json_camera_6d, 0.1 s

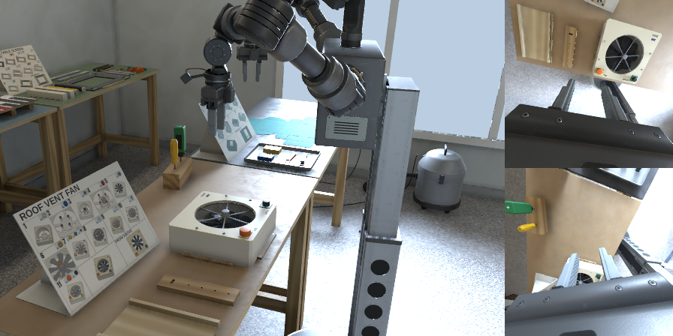R -4 -344 1980, -3 93 37, 98 -5 21, 38. L -97 -109 1396, -4 93 38, 32 -35 88, 48. Base. Camera 878, 3 -93 -38
{"right": {"position": [-0.004, -0.344, 1.980], "rotation": [-0.210, -0.371, 0.905, 0.977, -0.048, 0.207], "gripper": 0.038}, "left": {"position": [-0.097, -0.109, 1.396], "rotation": [-0.948, -0.152, 0.280, 0.316, -0.347, 0.883], "gripper": 0.048}, "base": [0.000, 0.000, 0.000]}

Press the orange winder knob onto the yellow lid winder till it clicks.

{"right": {"position": [-0.005, -0.344, 1.980], "rotation": [-0.209, -0.372, 0.904, 0.977, -0.049, 0.206], "gripper": 0.038}, "left": {"position": [-0.098, -0.113, 1.393], "rotation": [-0.948, -0.149, 0.281, 0.316, -0.345, 0.884], "gripper": 0.048}, "base": [0.000, 0.000, 0.000]}
